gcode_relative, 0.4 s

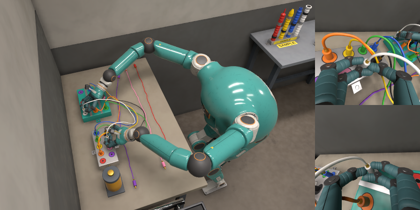R 782 -226 69, 75 45 -48, 32 -89 -33, 0, tips 0 -9 130, 12 14 134, -12 -2 126. L 701 -22 66, 62 -54 -56, -46 -84 29, 0, tips 0 9 129, 12 -14 132, -12 5 128. Base. Camera 708 741 1162, -22 -61 -76, -94 33 0

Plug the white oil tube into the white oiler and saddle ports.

T1 G91 G1 X-0.3 Y0.3 Z-7.7
T1 M100 (thumb) 0.0 2.8 -3.0
T1 M100 (index) 0.0 -3.3 -1.9
T1 M100 (middle) 0.0 -3.0 -1.2
T2 G91 G1 X-0.6 Y-0.7 Z-8.4
T2 M100 (thumb) 0.0 -2.6 -3.2
T2 M100 (index) 0.0 2.7 -2.6
T2 M100 (middle) 0.0 2.8 -2.7
